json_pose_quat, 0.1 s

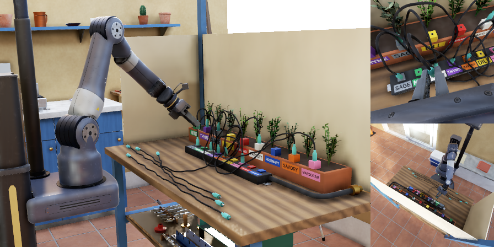R 582 149 150, 68 -21 -71, -9 -97 21, 12. Base. Camera -290 -1504 505, 44 88 -19, 89 -45 -4
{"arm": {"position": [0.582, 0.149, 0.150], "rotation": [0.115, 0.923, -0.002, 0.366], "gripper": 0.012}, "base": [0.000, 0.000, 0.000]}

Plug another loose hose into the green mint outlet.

{"arm": {"position": [0.603, 0.175, 0.116], "rotation": [0.064, 0.923, -0.047, 0.377], "gripper": 0.000}}
